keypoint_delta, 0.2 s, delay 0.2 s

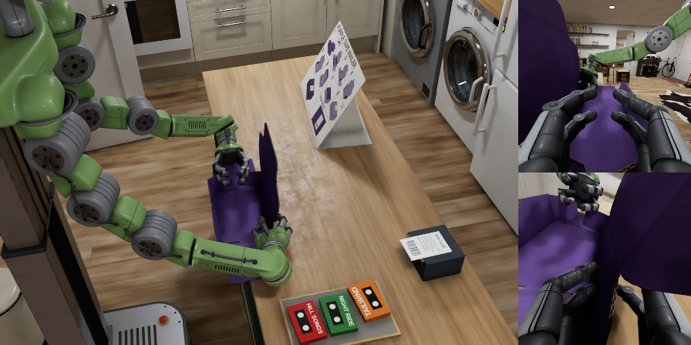R -29 1207 1148, -2 37 93, 93 -34 16, 17, tips 18 -17 146, 18 17 147, -18 16 147, -18 -17 147. L -141 1147 1299, 15 4 -99, -99 0 -15, 22, tips 19 19 146, 18 -19 147, -18 -19 146, -18 18 146. Base. Camera 2112, -4 66 75, 100 5 0

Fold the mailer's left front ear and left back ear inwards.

R498508502512494502484504497t500500500i500495498m500500499r500489503 L508513500496500499505500501t500500500i500500500m500500500r500501500 B500500500
